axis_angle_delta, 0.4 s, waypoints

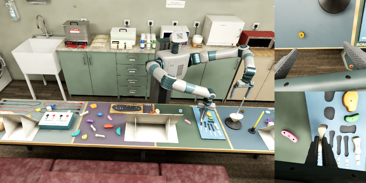R 604 14 67, -1 0 -100, 59 80 -1, 10. L 564 400 166, 0 0 -100, -24 -97 0, 128. Base. Camera 1439 -879 1178, -74 28 -61, 34 94 2

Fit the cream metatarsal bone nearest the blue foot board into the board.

right position: 0.5 0.4 -0.4; rotation: 0.32 -0.67 0.67 1.0; gripper: 0.0
left position: 0.0 0.0 0.0
base: 0.0 0.0 0.0
